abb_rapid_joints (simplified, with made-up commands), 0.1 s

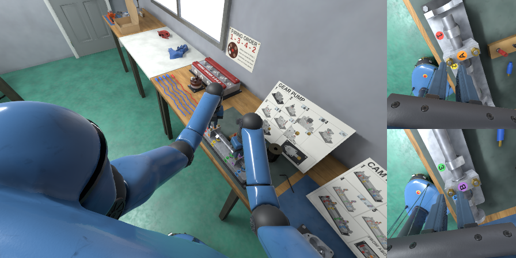R joints -31 35 74 0 -107 162, 552 71 153, 1 1 -100, 75 -66 0, 20. L joints 5 38 68 2 -105 -155, 647 254 150, 1 -4 -100, 48 -87 4, 20. Torso joints 776. Base. Camera 95 39 846, 54 32 -78, 51 -86 0
T_ROB_R: MoveAbsJ [-31.2,34.5,73.7,0.1,-107.4,162.3], v10, fine, tool0;
T_ROB_R: g_MoveTo 19.7;
T_ROB_L: MoveAbsJ [4.7,37.6,67.7,2.3,-105.0,-155.3], v10, fine, tool0;
T_ROB_L: g_MoveTo 19.7;
Set_torso [776.3];
Set_base [0.0,0.0,0.0];

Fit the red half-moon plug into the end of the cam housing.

T_ROB_R: MoveAbsJ [-30.8,34.5,76.9,0.1,-109.1,162.4], v150, fine, tool0;
T_ROB_L: MoveAbsJ [5.9,35.6,73.0,8.0,-107.2,-140.0], v300, fine, tool0;
T_ROB_L: g_MoveTo 29.7;
Set_base [0.1,0.1,0.0];
